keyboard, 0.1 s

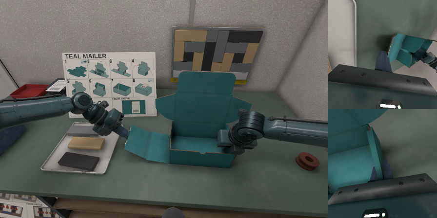R 237 488 367, 3 93 36, 100 0 -9, 9. L -138 466 406, 64 76 0, 76 -64 -7, 0. Base. Camera 1383, 0 63 78, 100 0 0

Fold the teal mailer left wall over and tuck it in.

R> x9 L> d10 s1 l5
